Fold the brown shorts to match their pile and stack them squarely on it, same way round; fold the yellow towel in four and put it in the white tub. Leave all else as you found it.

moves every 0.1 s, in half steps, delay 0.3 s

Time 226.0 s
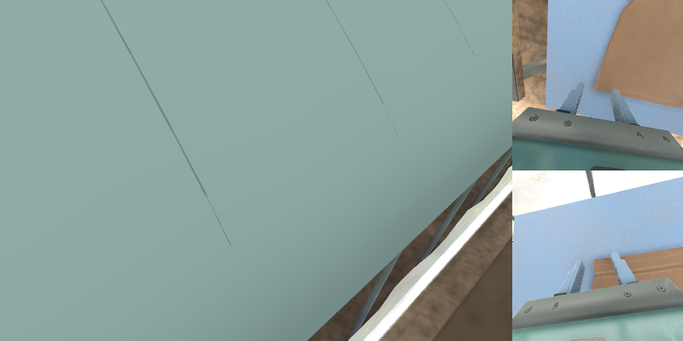C541 R654757560539579453424498435050e557709591 L606756664500600500425500434050e635693731

R500522498 L500526500e502508496
R500516500 L500518500e502504500
R500514500 L500516500
R500512500 L500512500
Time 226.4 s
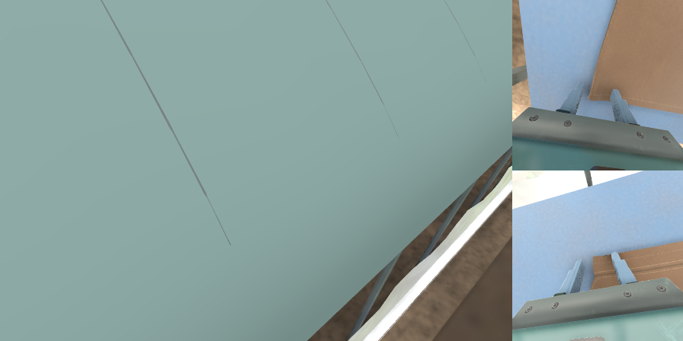C541 R654764561539579453423500436050e558713592 L605765663500600500423500436050e636697730

R500510500 L500510500
hold
hold
R498506498500502500497 L500504498500500500497
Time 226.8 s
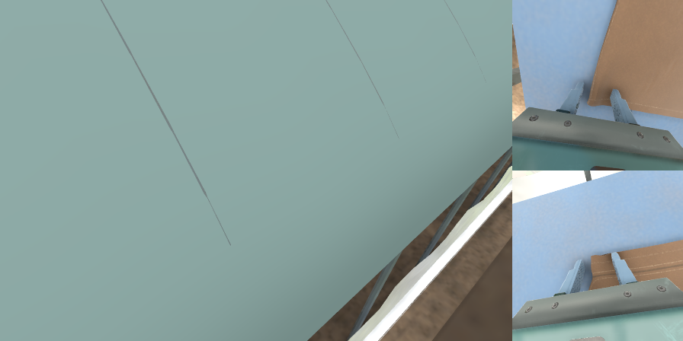C541 R654766561540579453423500436050e558714592 L605768663500600500423500436049e636698729

R496506497 L498504496
R495506495502500500500 L496504497502500500497
R495506495502500500497 L496504497
R493506495 L496504497500500500497
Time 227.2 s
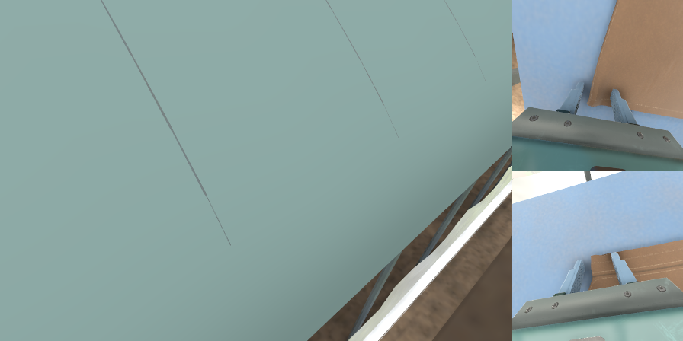C541 R654766560539578452423499436048e558714592 L605768663500600499423499436046e636698729

R494506497502500502497 L496504497
R493506495 L496504497502500498497
R495506495500500500497 L495504495
R495506495500500500500 L496504497500500500497
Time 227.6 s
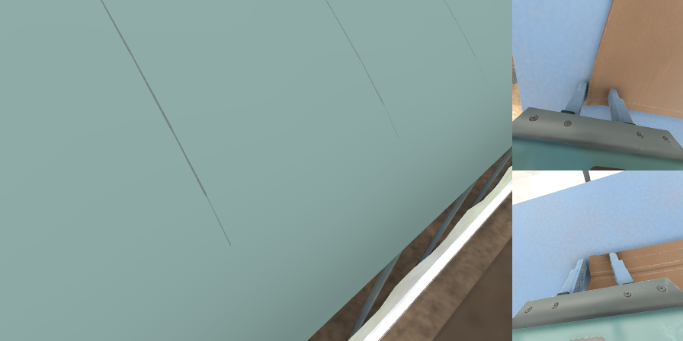C541 R653766560540578452423500436041e556713590 L604768662499600499423499436040e636698728

R495506495500500500497 L496504497
R493506495 L496504497500500500497
R493506495502500502497 L496504497502500500500
L498504498502500500497
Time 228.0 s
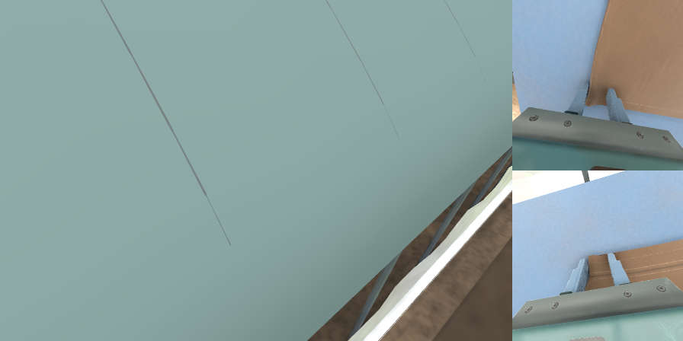C541 R652766559540578452423500436035e555713589 L603768661500600499423499436034e636698727

R498506498502502500497
L502504500500500500497
R500506498500500500497
L502504500502500500497
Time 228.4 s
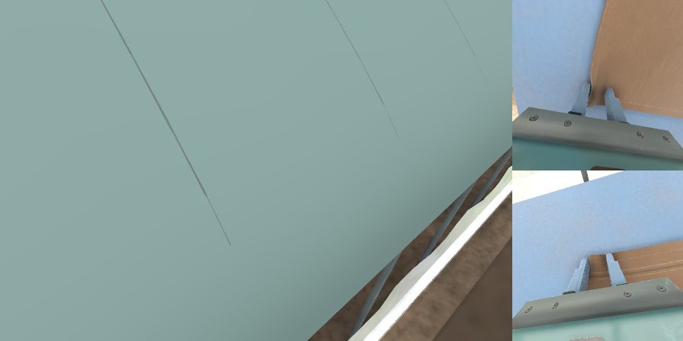C541 R651766558540579452423500436029e555713588 L602768661500600500423500436028e636698726

R500506500500500502497
L502504502502500498497
R500506500502500500497
L502504502500498500497
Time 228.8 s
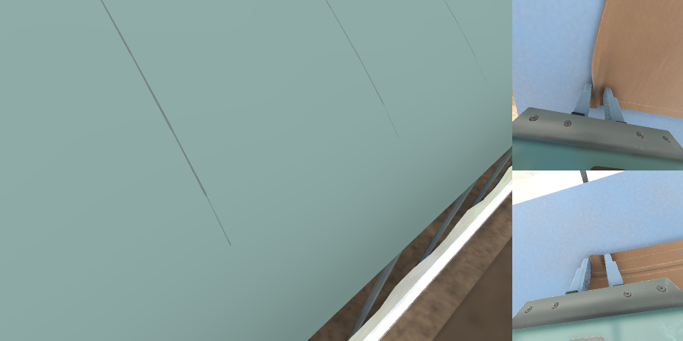C541 R651766558540578452423500436023e555713588 L602768660499600500423499436022e636698725

R500506500502500500497
L500504502502500500497
R500506500500500502497
L502504500500500500497
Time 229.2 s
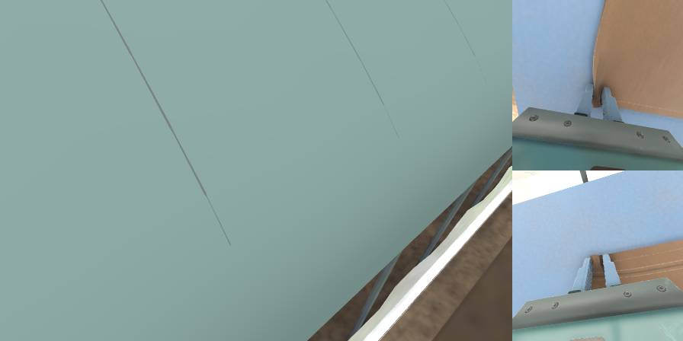C541 R651766558540578452423500436018e555713588 L602768661500600499423499436017e636698726

R500506502500500500497 L502504502500500500500
R500506500502500500500 L502504502502500500497
R500506500502500500497
L500506502502500500497
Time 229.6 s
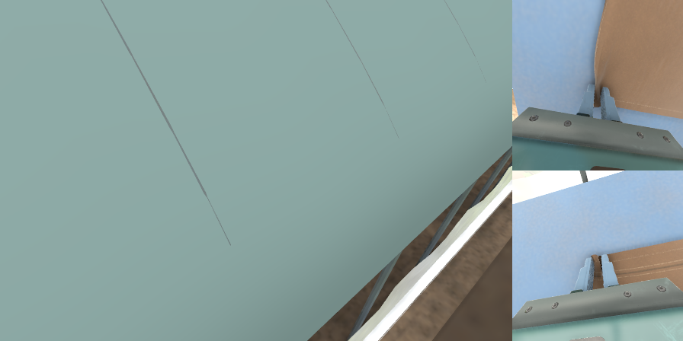C541 R651766558539578452423500436014e555713588 L602768660500600499423499436013e636698726

R500506500500500502497
hold
hold
R500506500502500500497 L502506502500500500497
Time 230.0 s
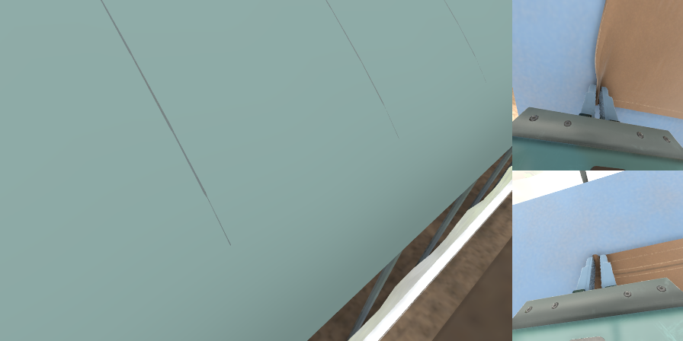C541 R651766558540578452423500436009e555713588 L602768660500600500423500436008e636698725

hold
R500506500500500500497 L500506502502500500497
R500506500500500502504
hold
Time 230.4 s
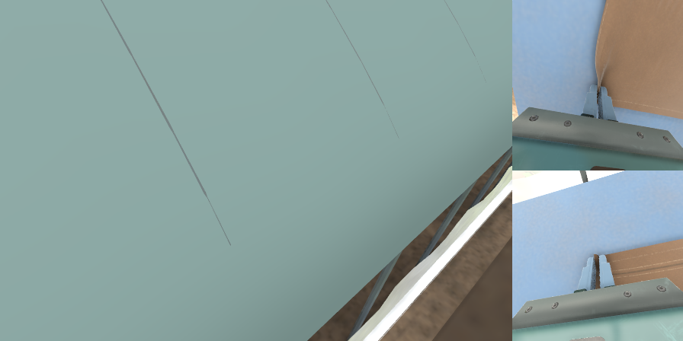C541 R651766558540578452423500436009e555713588 L602768660500600499423499436005e636698726

L500506502500500502504
hold
hold
L500506502502500500500
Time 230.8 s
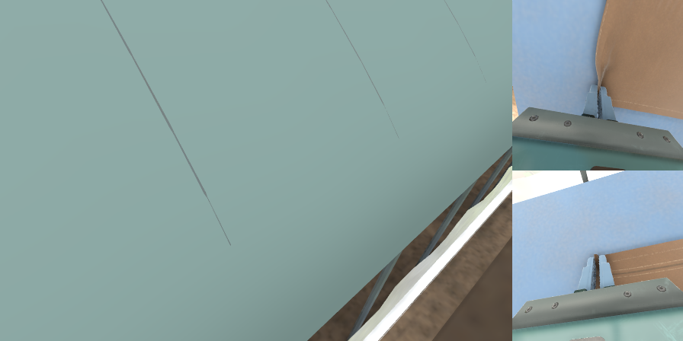C541 R651766558539579452423500436008e555713588 L602768660500600499423500436004e636698726

hold
hold
R500506500502500500492 L500506502502500500492
L500504502
R498502498500500500497 L498494500
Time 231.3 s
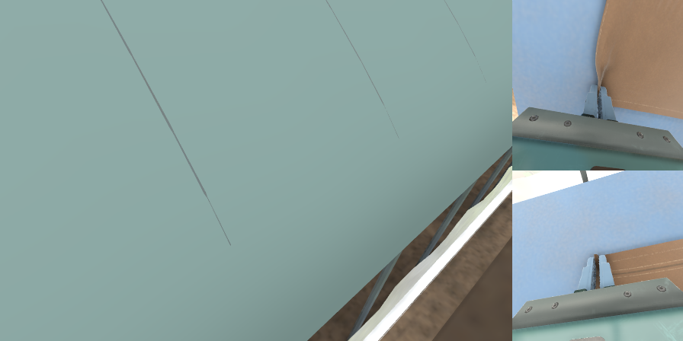C541 R651766558539579452423500436008e555713588 L602768660500600499423500436004e636698726

R498496496 L498480498
R495488495 L493462495
R493480495e497482490 L491448493
R493476495 L489444489e493466491
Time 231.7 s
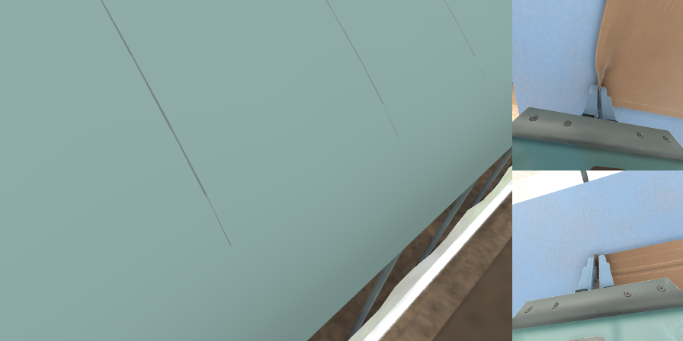C541 R651766558540578452423500436007e555713588 L602766660500600500423500436004e636697725

R495476493 L488444487
R495476491 L486446488
R495476491502502500500 L486446486500502502500
R493476493 L486448484
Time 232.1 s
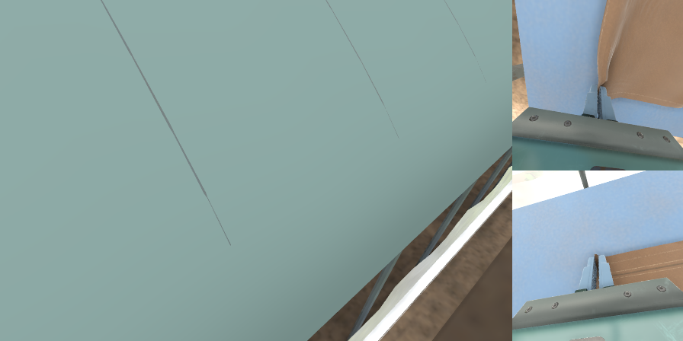C541 R650762557540579452423500436007e553710586 L600755658501600500423500436004e634691723

R493476491502502498500 L486448482500504500500
R495476489 L483448480
R495476489500504498500 L481450478500504500500
R493478489502504498500 L481452478
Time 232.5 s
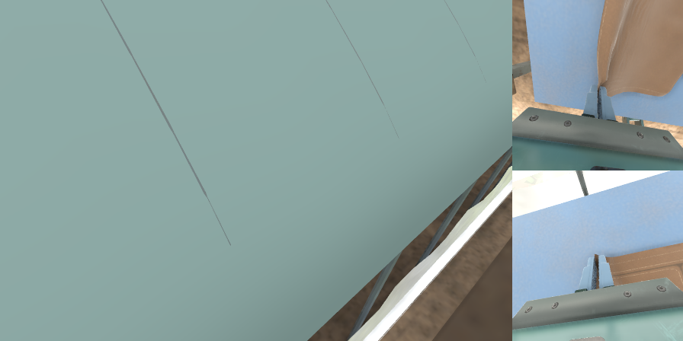C541 R648756555539579453422501437007e552707584 L597744655500600500422500437004e633685720

R493480489503504496500 L479454476500504502500e485470476
R492480487505504493500 L477456475500504500500
R492480487507504493500 L477456473500506500500
R492482487505502493500 L479462474
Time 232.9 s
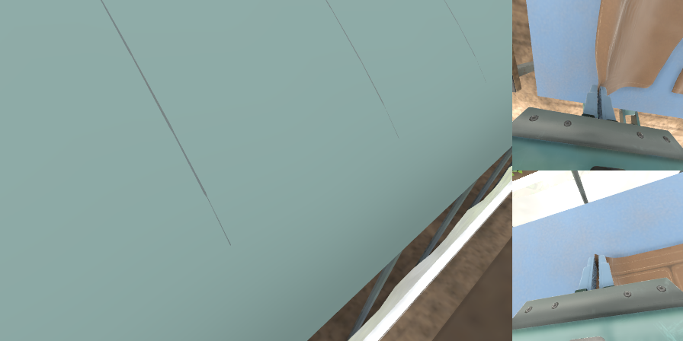C541 R647752553540579453421504439007e550705582 L593733650500600500420500439004e630679715

R493488489505502493500 L479470478500504500500
R495492491503502496500 L484478482
R495494493502502496500 L488484487500502500500
L493492495
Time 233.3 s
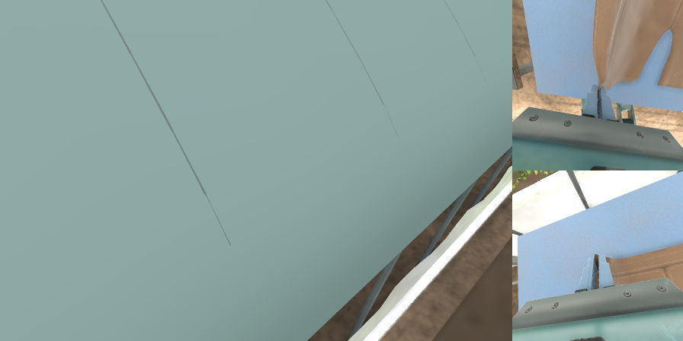C541 R645748550543579456420510441007e546704578 L589725644500600500418500442004e626675708

hold
L500500500
hold
hold
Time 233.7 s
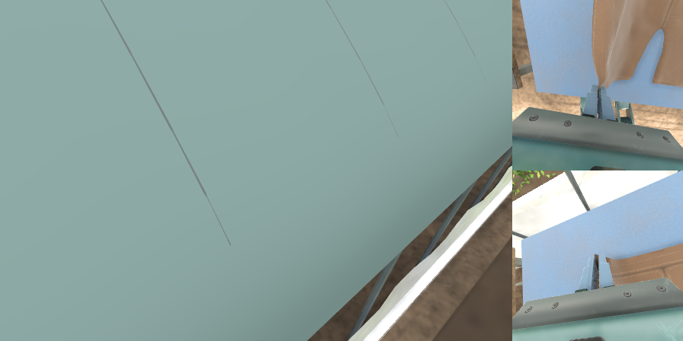C541 R645747549544578456420512442007e545704577 L587723642500600500418501443004e625674706

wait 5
B499499500
B498496501
B497492503
B496487505
B494483506
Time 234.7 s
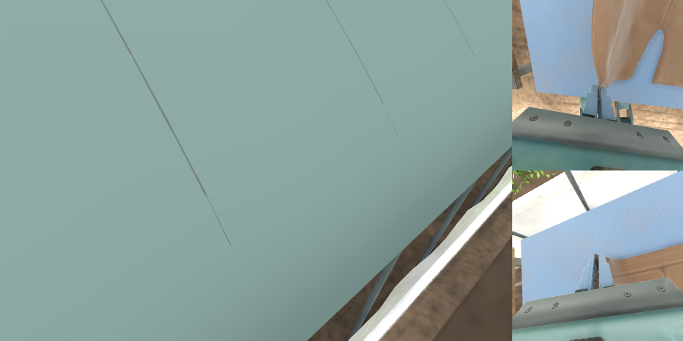C541 R644747549544578456420512442007e545704577 L587723642500600500418500443004e625674706

B492479507
B491476508
B490472509
B489470510
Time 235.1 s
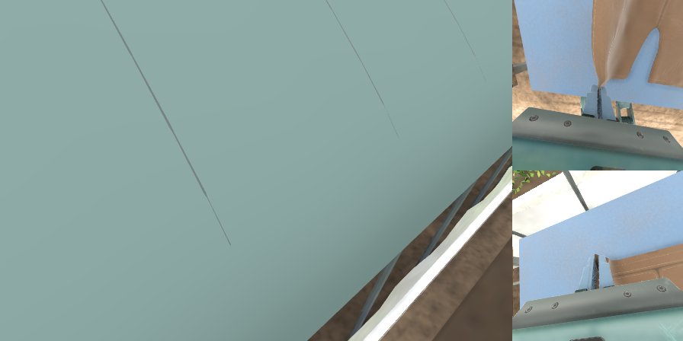C541 R640747547545578456421512440007e541704573 L581723639500600500419500441004e618674704

R500500498502500500500 B488467511
B488465512
R500500500 B487463513
B487462513
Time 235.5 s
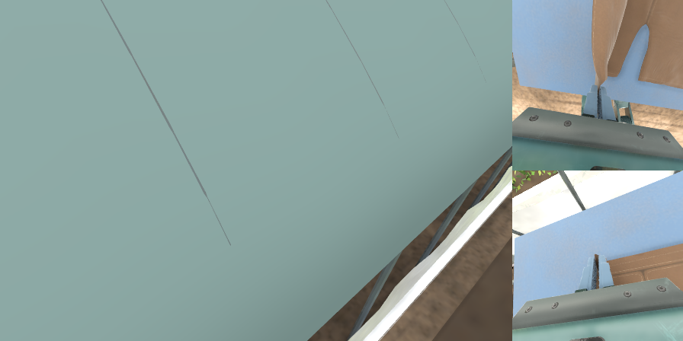C541 R633747543546578458422512438007e533704566 L572723633500600500421500439004e607674699

B486462513
B486462513
B486462513
B487462513
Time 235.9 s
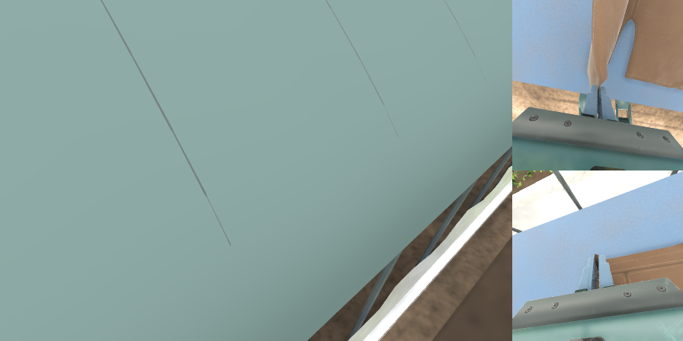C541 R625747538547579460425513435007e524704557 L560723626500600500423500436004e592674692

B487464513
B488466512
B489468511
B489470510
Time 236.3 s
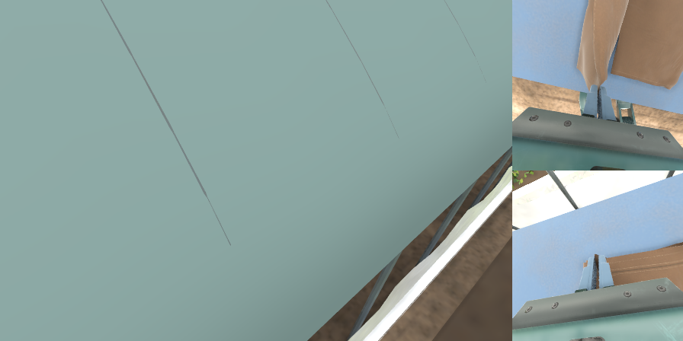C541 R617747532549579462427513432007e515704548 L548723617500600500426501433004e578674686

B490474509
B492478508
B493481507
B495485505
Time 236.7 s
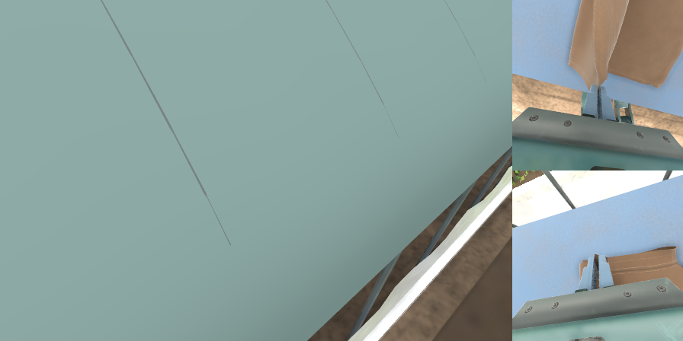C541 R610747527550579464430513430007e508704540 L539723611500600500428501431004e567674680

B496489503
B498493502
hold
hold
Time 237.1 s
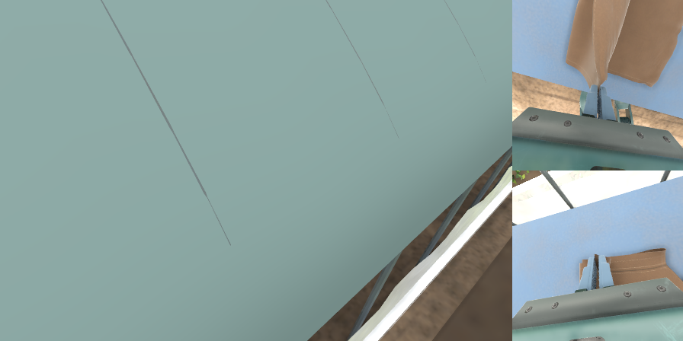C541 R607747525551579465431513429007e504704536 L534723607500600500429501430004e561674676

hold
hold
hold
hold
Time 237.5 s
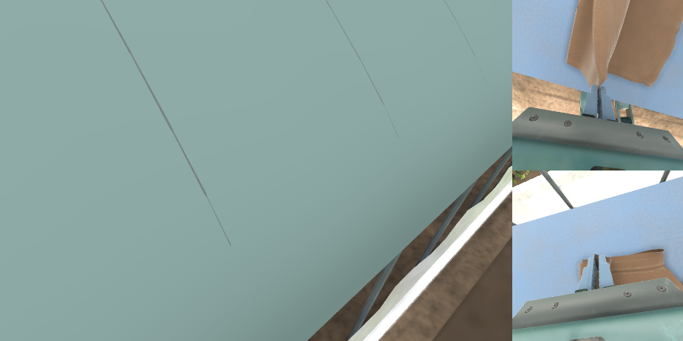C541 R607747525551579465431513429007e504704535 L534723607500600500429500430004e560674676

hold
R504492502502502500500 L504490502
R510482503504506498500 L506478503502502498500
R517468506507510495500 L511464505503504496500
R521460508509512495500 L515456506505504493500
R525456509509510493500 L515456508507506493500
R526456513511508491500 L513458510507506493500
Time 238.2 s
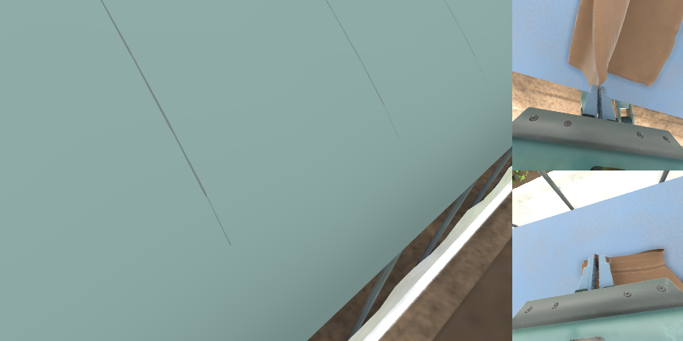C541 R608745525550579465429515431007e506703538 L535720607501600501428502430004e560672676

R524460513512504486500 L511464509505508495500e486476502
R520468512512502484500 L509474507505508495500e484474504
R506490503510500487500 L498502498503506496500e486478498
R493510493507500489500 L484528488
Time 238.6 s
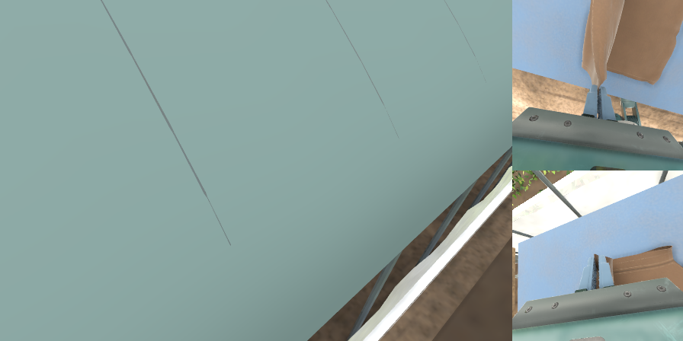C541 R613735527553579468425524438007e510700544 L538711608506600505426508434004e557668676

R484522484505500491500 L475536479
R478522481503500496500 L473536475
R478520481503500496500 L471534473
R478520481503500496500 L471532475
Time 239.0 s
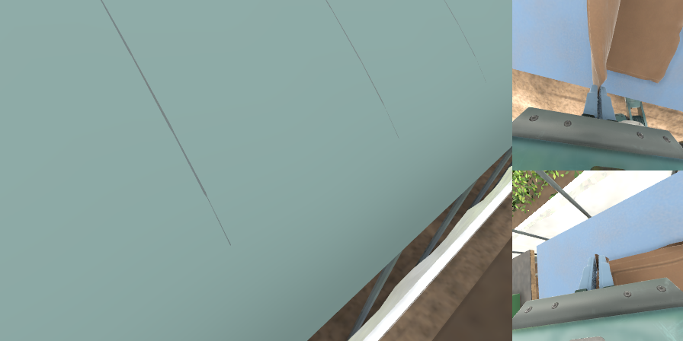C541 R614734527560575473428535440007e505701538 L537713607509599507423511437004e555666673

R478522483 L471532475e492502471
R480520484504498498500 L471534475500500502500
R482520486503498496500 L471534475
R482522484e475504477 L471534475
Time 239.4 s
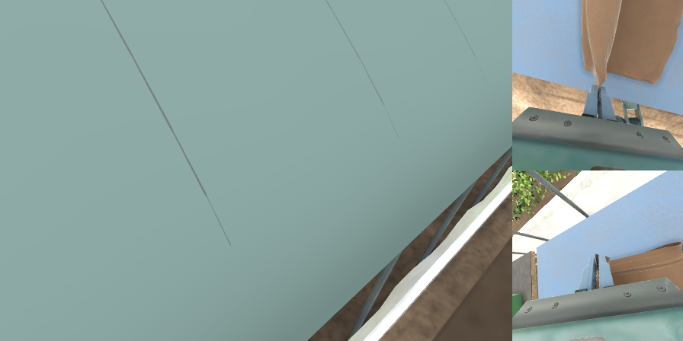C541 R609739523562574475429539441007e500704530 L531720602509599507423511437004e554667666

R484522486502500498500e478504481 L471534477
R484518486 L471534479e498518466
R484520488504500498500 L471534479
R484522486504500498500 L473536477
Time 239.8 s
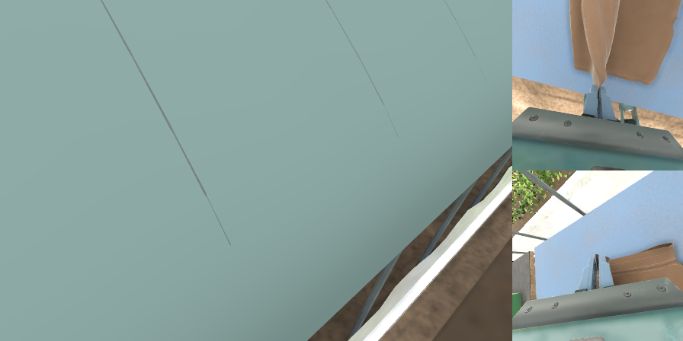C541 R605744520564573476430542441007e495706525 L525727597508599507423511437004e553669659

R484520486502500496500 L473536477
R484520488502500496500 L473536477
R484520488 L473536477
R487518490504500498500 L473536477
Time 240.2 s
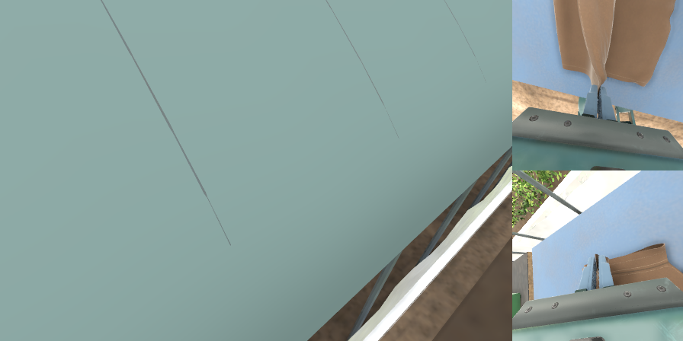C541 R602748517565573478431544443007e490709521 L519735592508599507423511437004e552673651

R487518490504500498500 L473536479
R489518489503500496500 L473538479
R488516487 L475538479
R487518490503500496500 L475538479
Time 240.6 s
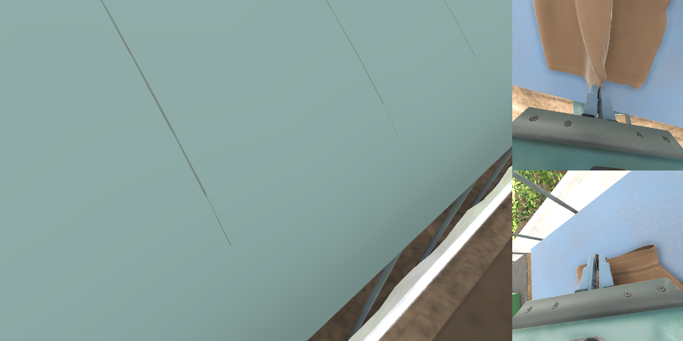C541 R598752515567572479432547444007e486711518 L513743587508599507423511437004e549676644

R487518490 L475536479
R487518490503500496500 L473536477
R487518490503500496500 L473538479
R486518488503500496500 L473538479
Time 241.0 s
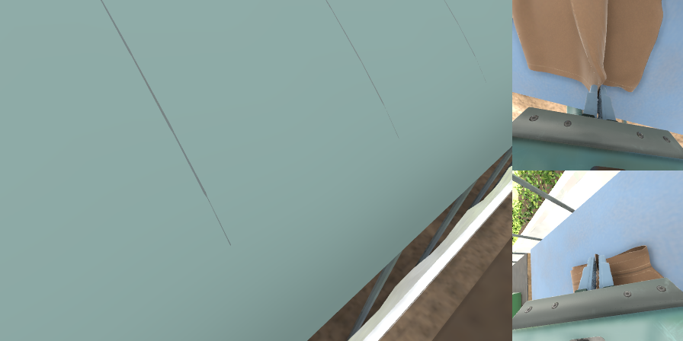C541 R596756512569570481434550445007e482714516 L508751583508599507423511437004e546681637

R489516489503500496500 L476532481e479512474
R489514489 L480528484
R491510493502500498500 L484522488
R495508495502500498500 L489516491
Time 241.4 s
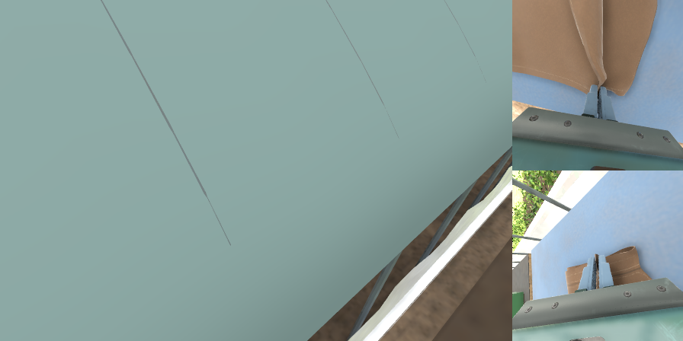C541 R593760510571568483435554446007e478717514 L502759578508599507423511437004e541685630

R498504496502500498500 L494506497
hold
R500500500
L500500500
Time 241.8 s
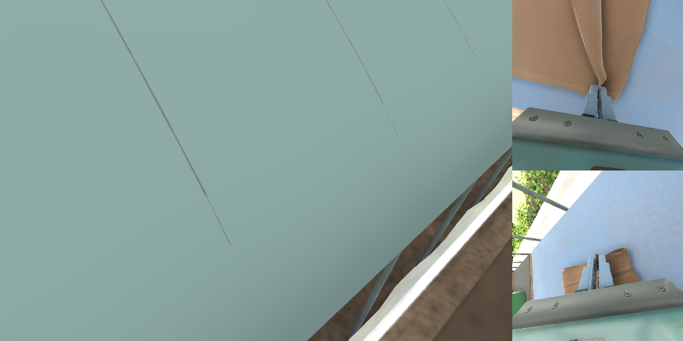C541 R591762509572567484436556447007e477718513 L500763575508599507423511437004e539686628

hold
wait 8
R496500497 L496500497498500502500
R491502493 L491502493497500504500
R489504489 L489502491495500507500
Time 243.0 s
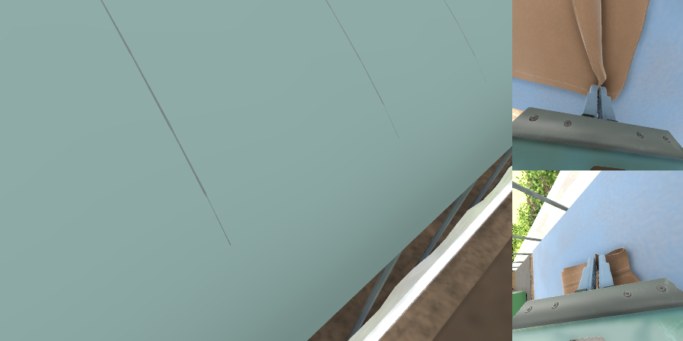C541 R591762509572567484436556447007e477718513 L500763575508599507423511437004e539686628

R491504489 L491502491495500507500
hold
R498500498 L498500498
hold
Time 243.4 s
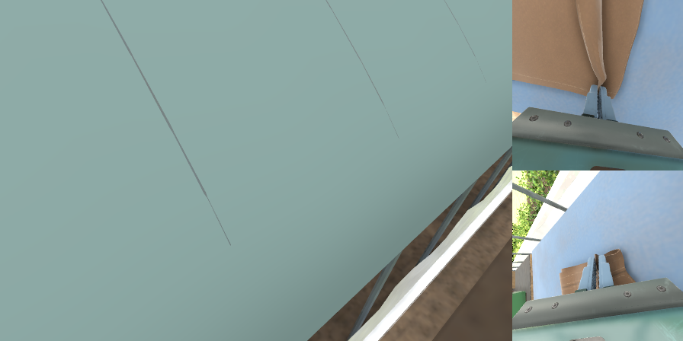C541 R589762507572567484436556447007e474718512 L498763574504600504423506436004e540688628

hold
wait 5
R500500500500500500527 L498502500500500500530
hold
L500500500
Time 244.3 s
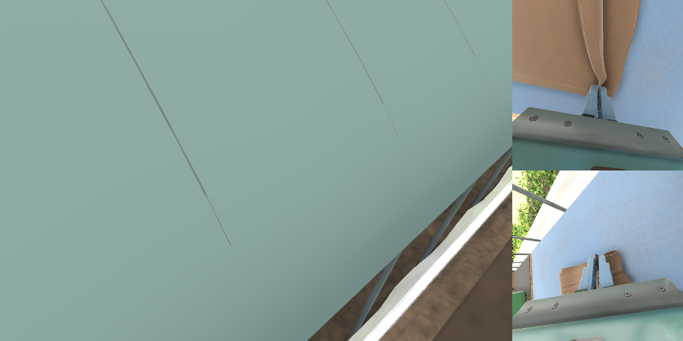C541 R589762507572567484436556447007e474718512 L498763573504600503423505436004e540688628

hold
hold
hold
hold
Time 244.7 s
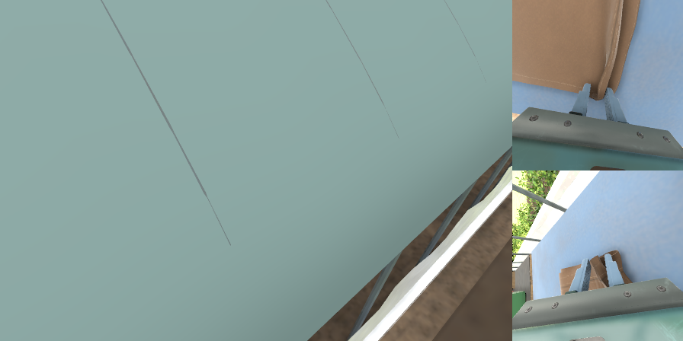C541 R589762507572567484436556447034e474718512 L497764573504600503423505436034e540688628

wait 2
R500498500497500504500
R498498498493500509500 L498502498498500502500
R495500495488500514500 L494504497497500504500
R489504491482500520500e517478506 L487504493495500507500
R484504488481500524500 L480504486493500507500
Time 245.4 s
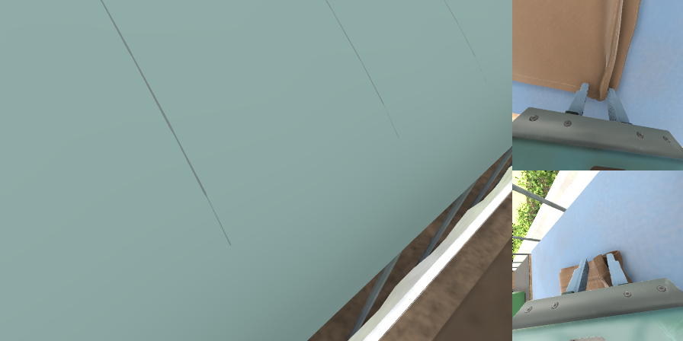C541 R589762507571568483435554446034e475717512 L497764573504600503423505436034e540688628

R480504484481502524500 L476504483493500509500
R473504479483502522500 L471504477491500511500
R469502474483500522500 L469500474490500513500
R467496474484500520500 L469492476488500514500
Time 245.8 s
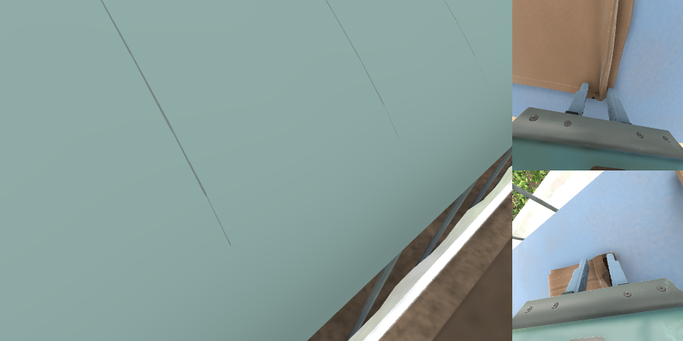C541 R586763505560575474428536440034e479713514 L494764571499600499423499436034e540690627

R467492474488500518500 L475486479490500513500
R474480481494500515500 L486476486493500509500
R480468488497500510500 L493468493495500507500
R483460496501498508500 L498462498e503478510
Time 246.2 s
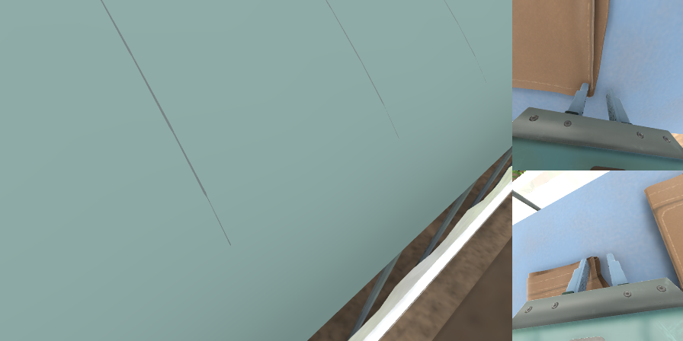C541 R579763499548580464424517437034e478710513 L488764566490599491424487437034e540693627

R484458498503498508500 L500462500
R480462504507500509500 L506464501
R479464511510500513500e496476500 L515466504
R476466515512498515500e496476500 L519468506
